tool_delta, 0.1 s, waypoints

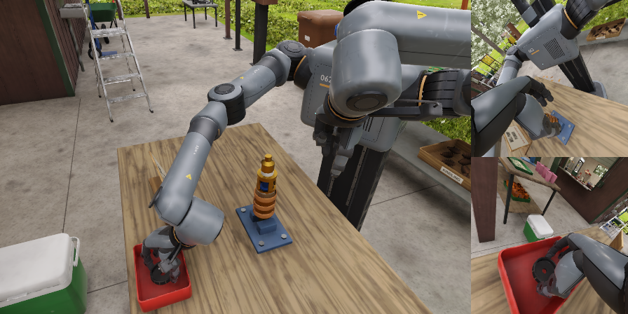R -166 606 404, -5 99 -9, -81 1 58, 33, tips 17 10 123, 26 74 125, 6 45 64, -14 43 56. L 183 313 437, -1 100 1, -15 1 -99, 46, tips 16 -16 123, 26 -78 125, 6 -78 124, -13 -40 67. Base. Camera 625, 0 58 82, 100 -1 0

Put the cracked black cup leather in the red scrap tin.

R500500500500500500486t500503500i500498500m500500500r500500500 L500501500500500502501t500500500i500499500m500499500r500500500 B500500500
